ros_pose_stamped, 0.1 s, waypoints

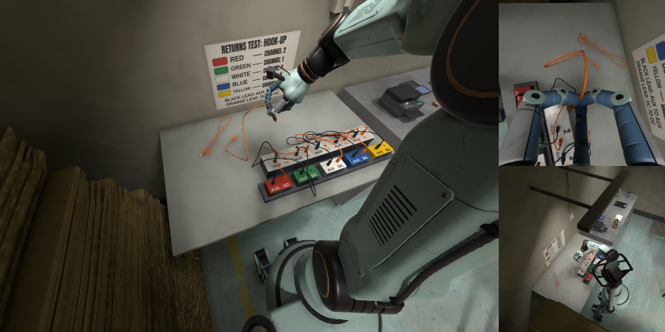R 448 -16 1133, 26 47 -84, 80 -59 -8, 0, tips 0 -10 132, 4 0 133, -5 2 133. Base. Camera 39 189 1503, 51 -17 -85, -31 -95 0
pose: {position: {x: 0.4483, y: -0.0157, z: 1.1331}, orientation: {x: -0.861, y: -0.423, z: -0.233, w: 0.161}}
gripper: {position: 0.0000}
thumb: {thumb_x: 0.0000, thumb_y: -0.0100, thumb_z: 0.1316}
index: {index_x: 0.0043, index_y: -0.0004, index_z: 0.1327}
middle: {middle_x: -0.0051, middle_y: 0.0016, middle_z: 0.1329}
base: {forward: 0.0000, left: 0.0000, turn_left: 0.000}

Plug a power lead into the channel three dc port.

pose: {position: {x: 0.4248, y: -0.1143, z: 1.1370}, orientation: {x: -0.865, y: -0.355, z: -0.322, w: 0.147}}
gripper: {position: 0.0086}
thumb: {thumb_x: 0.0000, thumb_y: 0.0010, thumb_z: 0.1235}
index: {index_x: -0.0138, index_y: -0.0085, index_z: 0.1166}
middle: {middle_x: 0.0130, middle_y: -0.0074, middle_z: 0.1168}
base: {forward: -0.0003, left: -0.0009, turn_left: -0.001}
